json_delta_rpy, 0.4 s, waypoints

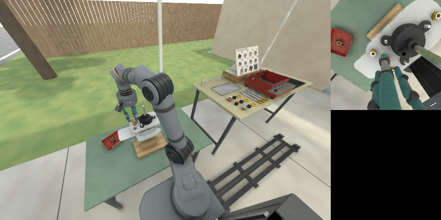R 541 94 350, 0 0 -100, -1 -100 0, 38. Base. Camera 14 131 865, 66 -34 -67, -45 -89 0

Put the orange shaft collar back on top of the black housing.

{"arm": {"position": {"x": -0.1, "y": 1.0, "z": -35.4}, "rotation": {"roll": 0.1, "pitch": 0.0, "yaw": 0.2}}, "base": {"forward": 0.0, "left": 0.1, "turn_left": 0.0}}
